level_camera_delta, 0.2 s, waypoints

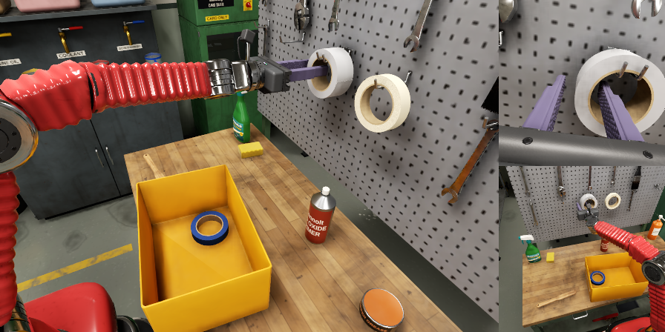R 170 248 727, 90 5 44, 44 -1 -90, 48. Camera 687, 0 62 79, 100 0 0

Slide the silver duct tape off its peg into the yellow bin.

R502501501500500500500
